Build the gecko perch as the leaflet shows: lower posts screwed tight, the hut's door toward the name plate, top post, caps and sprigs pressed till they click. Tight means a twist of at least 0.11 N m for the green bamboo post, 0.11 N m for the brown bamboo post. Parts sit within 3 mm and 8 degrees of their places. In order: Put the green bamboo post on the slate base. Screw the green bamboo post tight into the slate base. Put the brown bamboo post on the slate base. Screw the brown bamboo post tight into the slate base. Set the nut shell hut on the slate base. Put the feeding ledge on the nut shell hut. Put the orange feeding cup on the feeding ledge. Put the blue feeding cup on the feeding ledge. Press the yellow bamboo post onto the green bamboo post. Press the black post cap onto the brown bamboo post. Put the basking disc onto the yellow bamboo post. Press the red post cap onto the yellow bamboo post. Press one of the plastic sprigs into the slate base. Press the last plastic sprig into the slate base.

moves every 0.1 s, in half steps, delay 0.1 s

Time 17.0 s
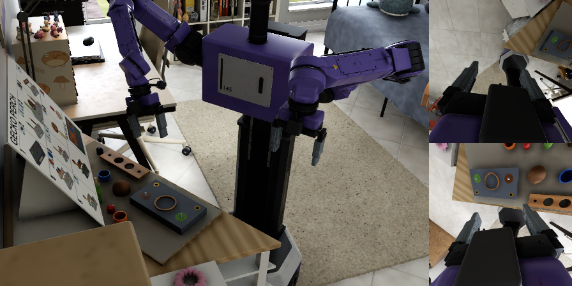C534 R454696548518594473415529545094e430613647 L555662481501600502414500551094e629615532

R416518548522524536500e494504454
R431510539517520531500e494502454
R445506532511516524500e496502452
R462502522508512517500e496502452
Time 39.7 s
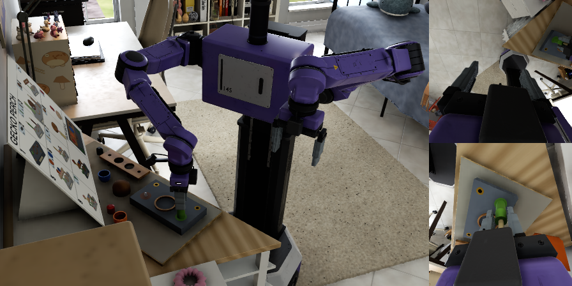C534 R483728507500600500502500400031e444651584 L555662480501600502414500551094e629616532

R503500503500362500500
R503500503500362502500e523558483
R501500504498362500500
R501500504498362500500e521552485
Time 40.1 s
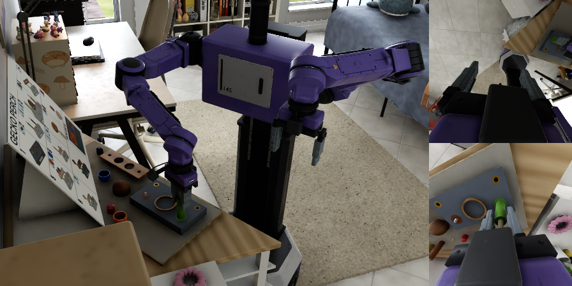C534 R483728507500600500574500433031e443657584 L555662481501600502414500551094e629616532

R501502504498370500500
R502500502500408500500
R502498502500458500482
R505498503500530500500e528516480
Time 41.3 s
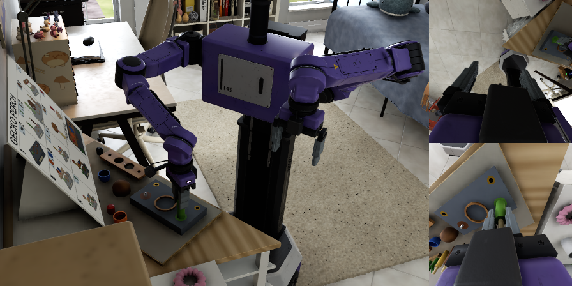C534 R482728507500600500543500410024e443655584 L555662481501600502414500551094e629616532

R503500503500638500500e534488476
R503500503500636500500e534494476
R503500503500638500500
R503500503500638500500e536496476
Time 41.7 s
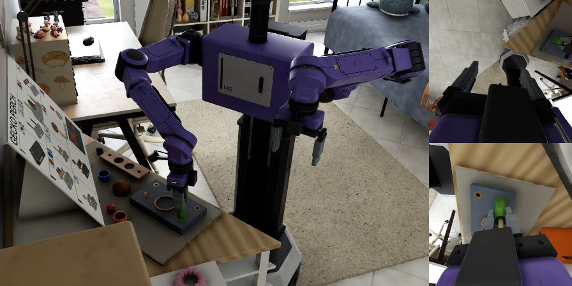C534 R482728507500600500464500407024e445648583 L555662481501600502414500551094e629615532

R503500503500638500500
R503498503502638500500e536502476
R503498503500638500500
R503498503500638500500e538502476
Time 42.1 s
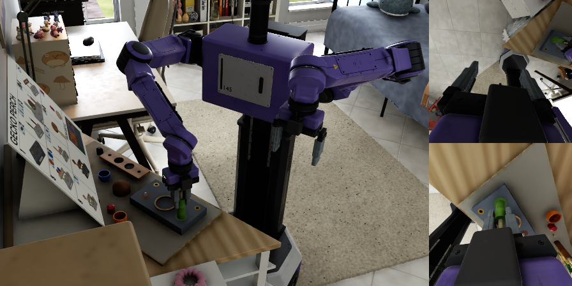C534 R482728507500600499407500462024e448642583 L555662481501600502414500551094e629616532

R503498503500638500500
R503498503500638500500e540504475
R503498503500638500500
R503498503500638500500e538512476
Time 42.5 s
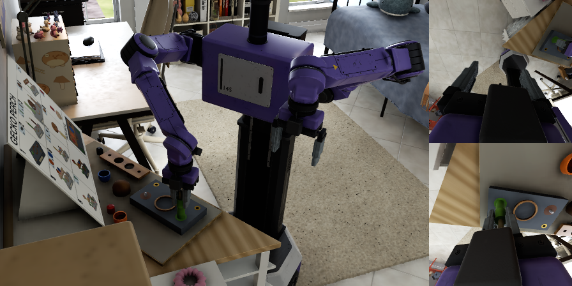C534 R482728507500600500409500541024e452635582 L555662481501600502414500551094e629616532

R503498503500638500500
R503498503500638500500
R505498503500630500500e540516475
R503498503500592502500
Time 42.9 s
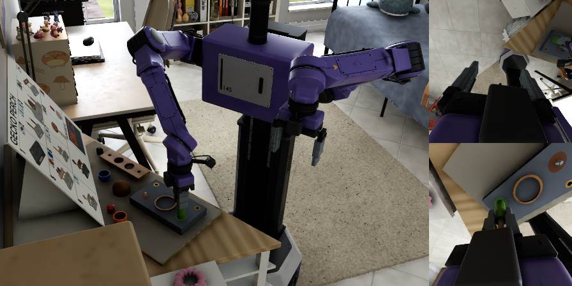C534 R482728507501600500467500595024e458630581 L555662481501600502414500551094e629616532

R503498503498548502500
hold
hold
hold
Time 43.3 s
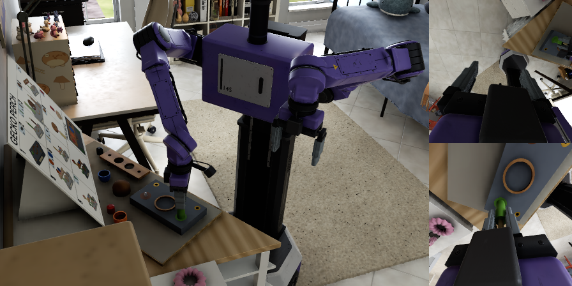C534 R482728507500600500508500600024e462627581 L555662481501600502414500551094e629616532

R503498503500456500510
R503498503500410500507e473568481
R503498503500374500500
R501502506500364502500e466580485
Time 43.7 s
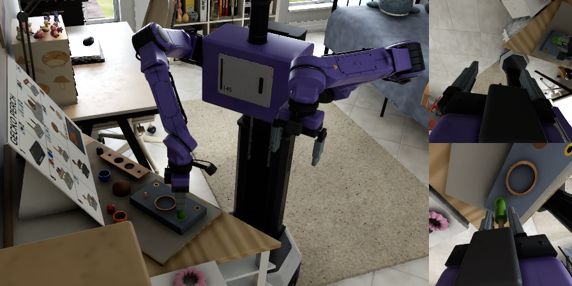C534 R483728507501600500487500599032e460628581 L555662481501600502414500551094e629616532

R499502504498362502500
R501502504498362500500
R501500504500362500500e481578486
R503500505500362500500
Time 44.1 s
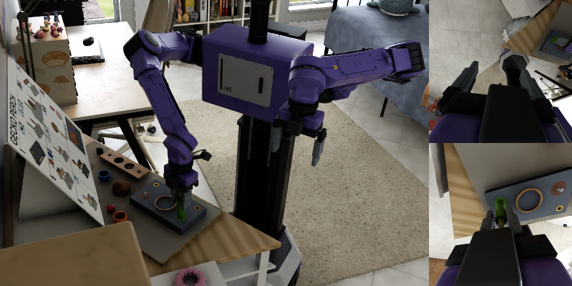C534 R482728507500600500420500560031e454634582 L555662481501600502414500551094e629616532

R501500504500362502500e486582484
R501500504500362502500
R503502503500362502500
R503502503500362500500e499568488
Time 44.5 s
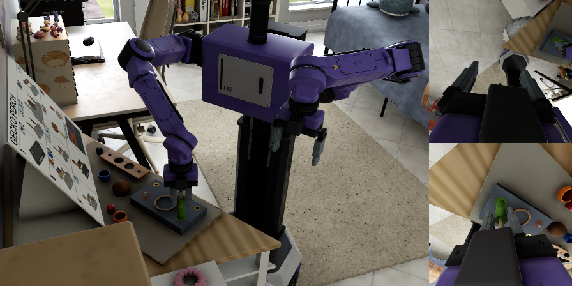C534 R482728507500600500402500483031e448641582 L555662481501600502414500551094e629616532

R503500503500362500500
R503500505500362500500e505570485
R501500506500362500500
R503500505500362500500
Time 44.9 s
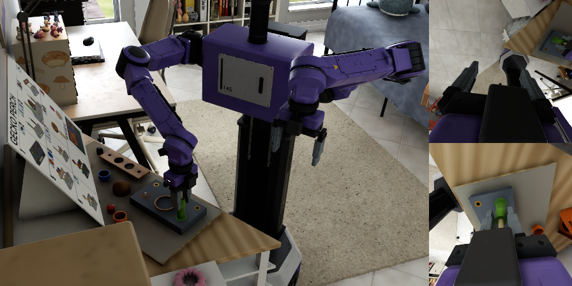C534 R482728507500600500445500417031e446647583 L555662481501600502414500551094e629616532

R501500504498362500500e513562483
R503500503498362500500
R503502503498362500500
R503500503500362500500e519558486
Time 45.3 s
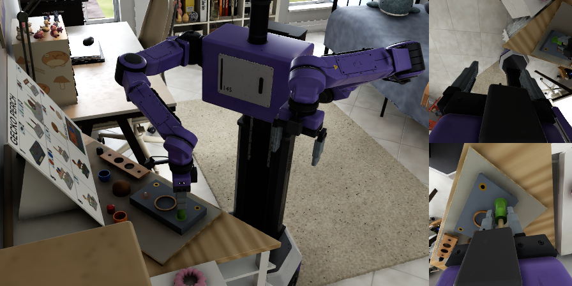C534 R482728507500600500522500403031e443653584 L555662481501600502414500551094e629616532

R502500502500362500500
R502500502500362500500
R500500502498362500500e523550485
R503498503498370500500
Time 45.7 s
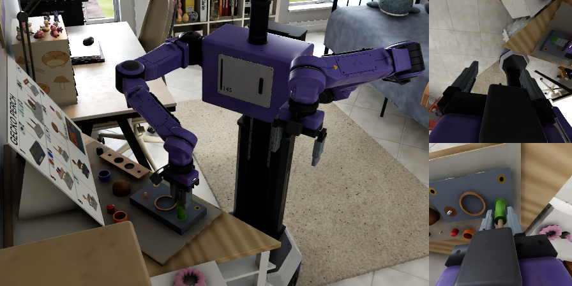C534 R483728507500600500586500449031e443659584 L555662481501600502414500551094e629616532

R501500504498408500500
R503500503500458500482
R503500503500530500500
R503498503500586500500e528502478
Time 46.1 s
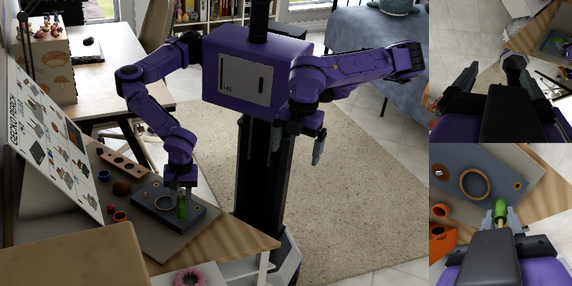C534 R482728507500600500600500506029e442663585 L555662481501600502414500551094e629615532

R505498503500622502500
R505498503500634502500
R503498503500638502500e530488477
R503498503498638502500
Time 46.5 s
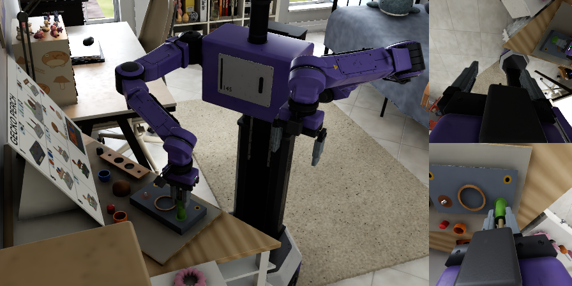C534 R482728507501600500587500450023e442659584 L555662481501600502414500551094e629615532

R503498503500638502500e528496480
R503498503500636502500
R503498503500638502500
R503498503500636502500e536486476
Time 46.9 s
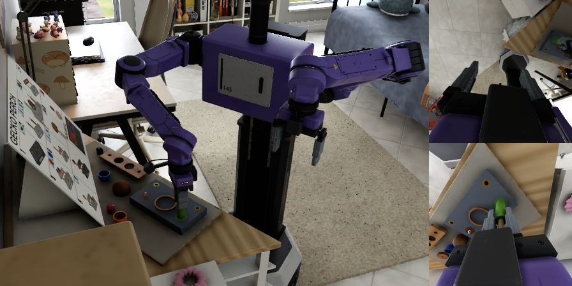C534 R482728507501600500523500403023e443654584 L555662481501600502414500551094e629615532

R503498503500638502500
R503498503500636502500e536496476
R503498503500638502500
R503498503500636500500e534500476
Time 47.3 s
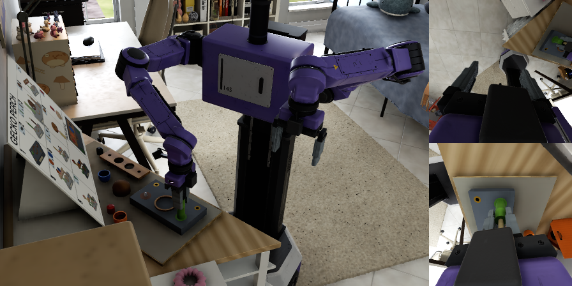C534 R482728507500600500445500416023e445647583 L555662481501600502414500551094e629616532

R503498503500638500500
R503498503500638500500e536502476
R503498503500638500500
R503498503500638500500
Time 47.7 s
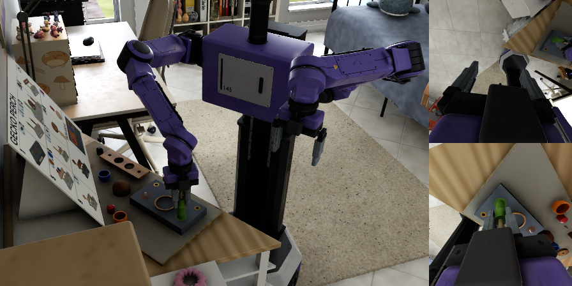C534 R482728507500600500402500482023e448641582 L555662481501600502414500551094e629616532

R503498503500638500500e540500477
R503498503500638500500
R503498503500638500500e538510476
R505498503500638500500
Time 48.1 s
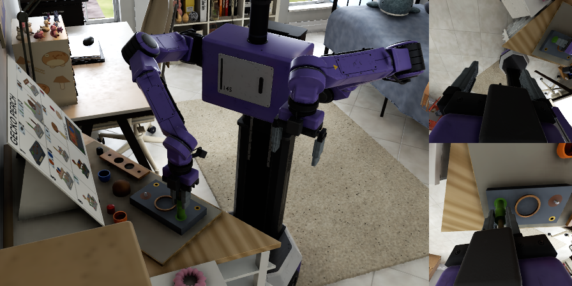C534 R482728507500600500419500559023e453634582 L555662481501600502414500551094e629616532

R505498503500638502500e542512477
R505498503500630502500
R503496503498594502500
R503498503498552500500
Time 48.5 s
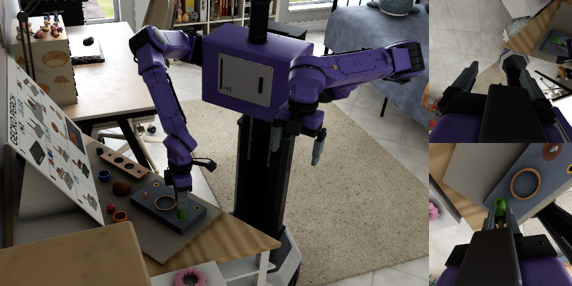C534 R482728507500600501485500599024e460629581 L555662481501600502414500551094e629616532

hold
hold
hold
R501498504500502500512
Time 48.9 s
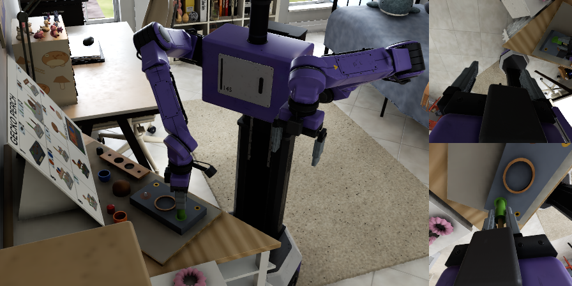C534 R483728507500600500507500600024e462627581 L555662481501600502414500551094e629616532

hold
hold
hold
R503496503
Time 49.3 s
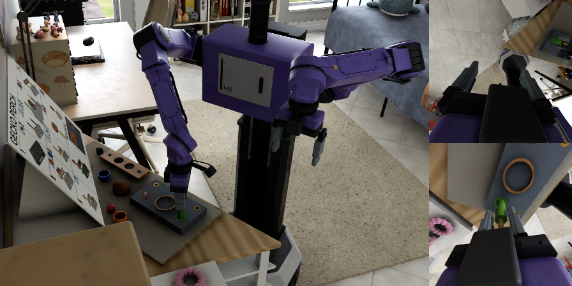C534 R482728507501600500507500600036e462627581 L555662481501600502414500551094e629616532

R503476503
R501450504e494524491
R495430507498500502500e491512498
R483428516501498506500e488508501
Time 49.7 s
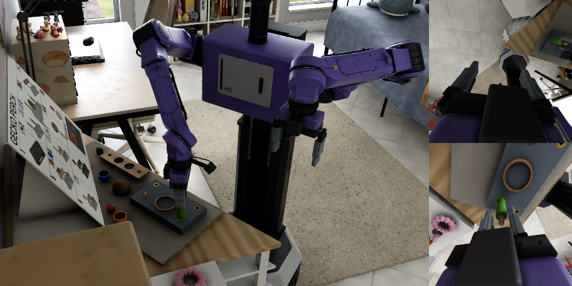C534 R482723507501600500508500600036e462625582 L555662480501600502414500551094e629616532

R447450532501496512500e481504506
R410476548502492520500e470508511
R382498560501490524500e462510514
R370506562502490528506e460514515
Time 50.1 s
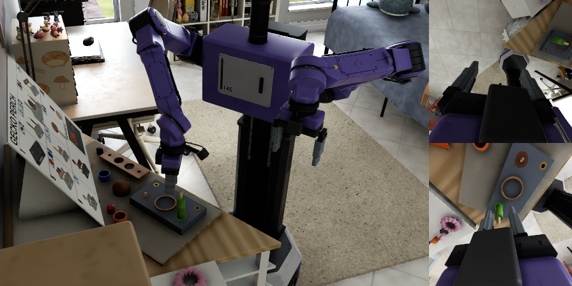C534 R472715512493600500505500600036e458618588 L555662481501600502414500551094e629616532

R366506561502490528500e462514514
R368506561502490528500e462516512
R368504561500490529500e464518512
R368504563500490529500e464518512
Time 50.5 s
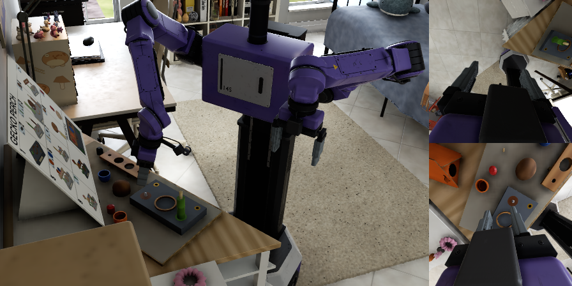C534 R450716521478598500499500600042e452614596 L555662481501600502414500551094e629616532

R366504563498490529500e466520511
R368504561498490529500e465522509
R374504560498490529500e466526505
R383504556500492527500e467530501
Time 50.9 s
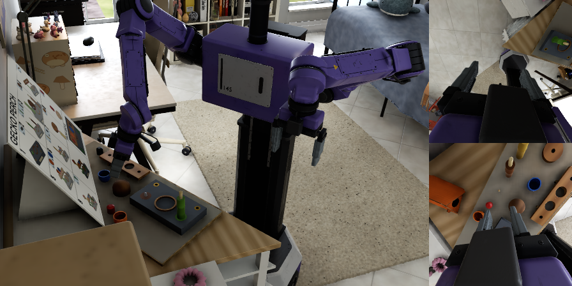C534 R427717531463593497493501600042e447610604 L555662481501600502414500551094e629616532

R400500548499492523500e472530496
R420500537500494518500e475534489
R452500525
R478500513499498506500
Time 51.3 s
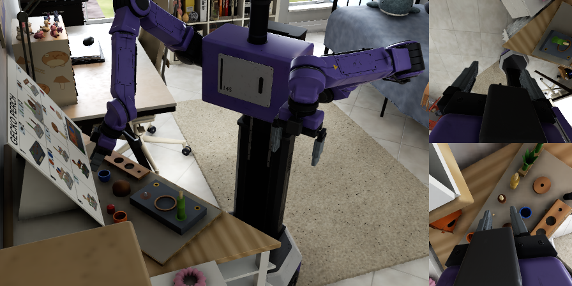C534 R410717538452588494488500599042e444609609 L555662481501600502414500551094e629616532

hold
hold
hold
hold
hold
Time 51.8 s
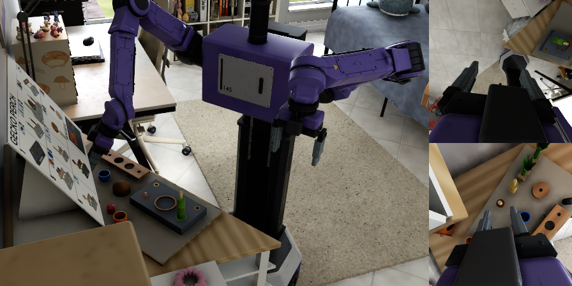C534 R408717539451587494488500599042e443609610 L555662481501600502414500551094e629616532

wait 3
R488520502500500502500
R476542501
R459568500501500504500
R454580497e466594438
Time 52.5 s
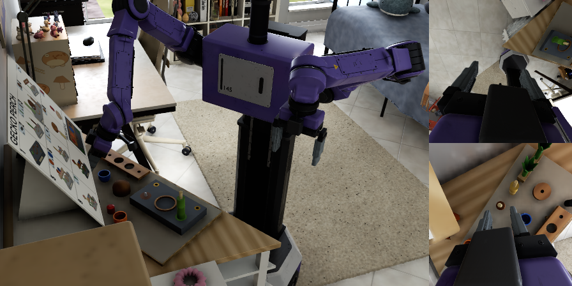C534 R406721539451587494488500599042e443611608 L555662481501600502414500551094e629616532

R459576499e466596444
R467562501
R482536504
hold
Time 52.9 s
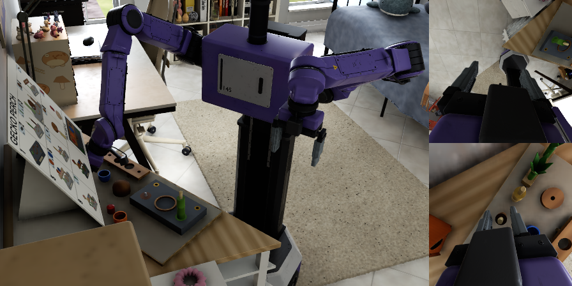C534 R399734538450586495488499599042e439620603 L554662480501600502414500551094e629616532

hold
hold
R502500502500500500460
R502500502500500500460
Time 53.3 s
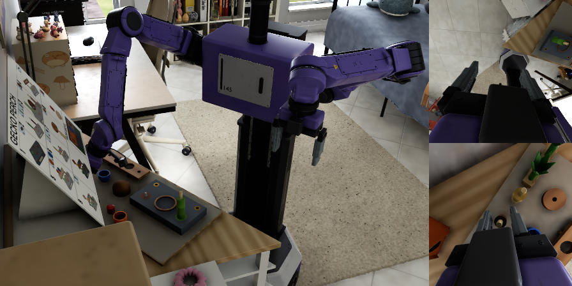C534 R398734538450586494488499599039e439621602 L555662481501600502414500551094e629616532

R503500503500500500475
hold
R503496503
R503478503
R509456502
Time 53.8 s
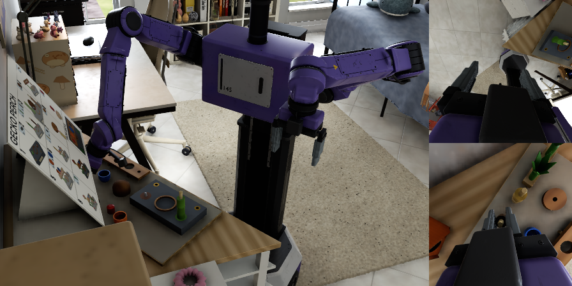C534 R398734538450587494488499599024e439621602 L555662481501600502414500551094e629616532

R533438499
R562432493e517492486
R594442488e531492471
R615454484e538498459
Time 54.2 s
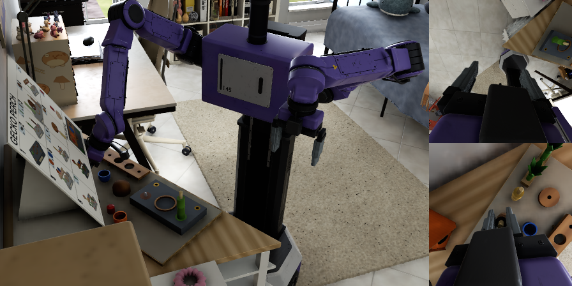C534 R402726537450587494488500599025e441616605 L554662481501600502414500551094e629616532

R627474481e546506445
R631486480e548514439
R631498480e549520434
R629500481498500500500e549526434
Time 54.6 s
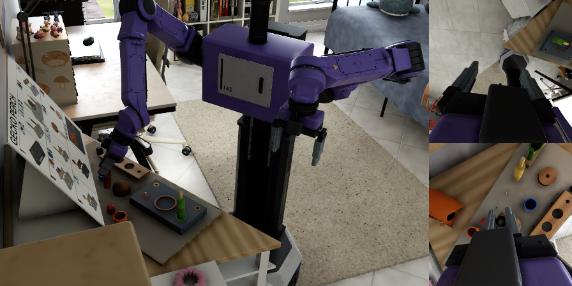C534 R422720534450586494488499599023e451610602 L555662481501600502414500551094e629616532

R619502483e542530440
R603502486
R578504490
R556508494
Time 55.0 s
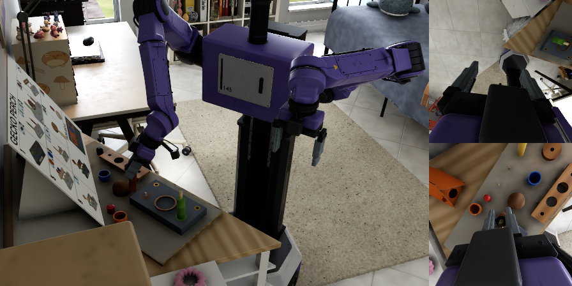C534 R442720531450586494488500599023e462608595 L555662481501600502414500551094e629616532

R532506497
hold
hold
hold
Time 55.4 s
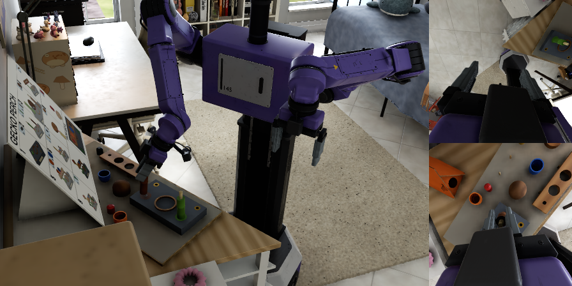C534 R449721530450586494488500599023e466608593 L555662481501600502414500551094e629616532

hold
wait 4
R504498501500500490500
R504498499501500484500
R504502499500500482500
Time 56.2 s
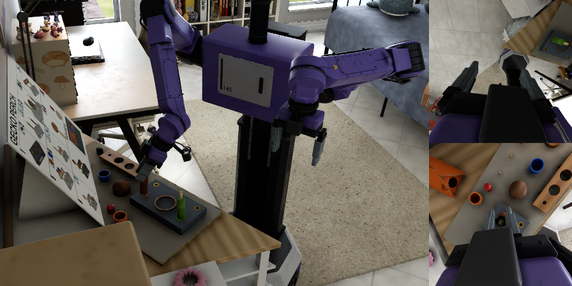C534 R449721530451587494488500599023e465608593 L555662481501600502414500551094e629616532

R502512502
R503518503
R505520503e478550466
R506516501
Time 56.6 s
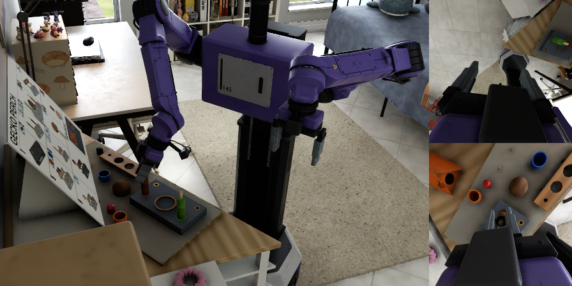C534 R449722529458591494488501599023e461609595 L554662481501600502414500551094e629616532

hold
hold
hold
hold
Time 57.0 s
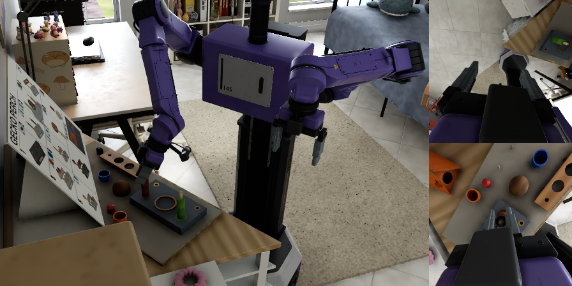C534 R449724529458590494488501599023e460611594 L555662481501600502414500551094e629616532

R504504501500500500510
R504504501500500500508
hold
hold
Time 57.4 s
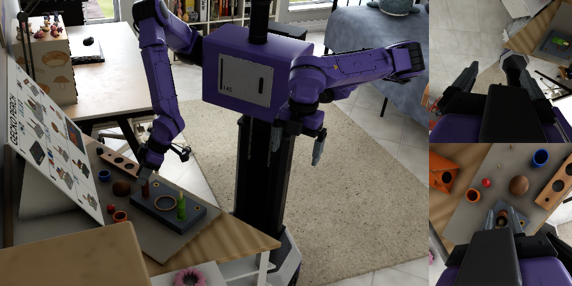C534 R449724529458590495488500599031e460611593 L555662481501600502414500551094e629616532

R505500503500500498500
R509504504501500484500
R513510503504500469500
R513514503505500456500
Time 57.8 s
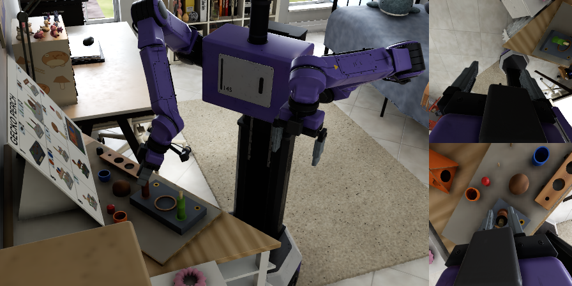C534 R450725529462592495488500599031e459611594 L555662481501600502414500551094e629616532

R513516505506500452500
R514516507506500450500
R515514505507492454500e413594506
R513510505507454468500e429592501
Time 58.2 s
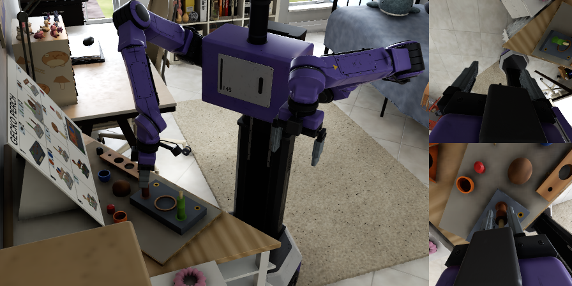C534 R452727530489599499488500599031e445617599 L554662480501600502414500551094e629616532

R507506505505412485500e446586495
R503502503501378496500
R503500503500364500500e470574486
R503500503500362500500
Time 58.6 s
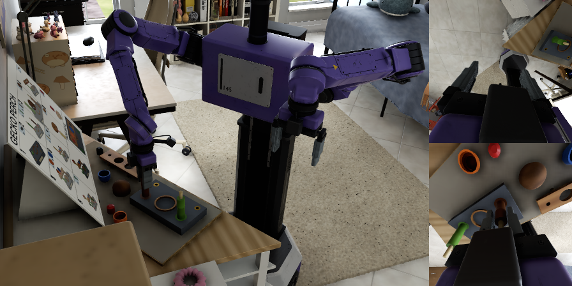C534 R453728530500600500442500581031e434626604 L555662481501600502414500551094e629616532

R501500504500362500500e478574482
R499502504500362500500
R499502504500362502500e486570481
R501502504500360502500
